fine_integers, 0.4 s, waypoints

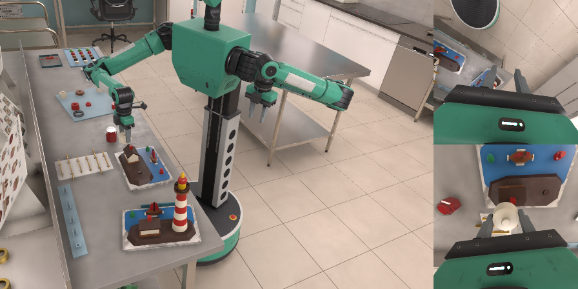R 511 -87 154, 1 0 -100, 26 96 1, 55. L 306 451 410, 0 -2 -100, 1 100 -2, 40. Base. Camera 1384 1017 1085, -68 -47 -56, -62 78 10
51075,-8737,15354,4151,31079,88,5470,30618,45120,41034,-150,-31381,300,3995,0,0,0

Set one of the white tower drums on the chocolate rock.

53231,724,14487,3111,31127,180,4521,30617,45136,41026,-149,-31385,295,3995,-15,-22,-1
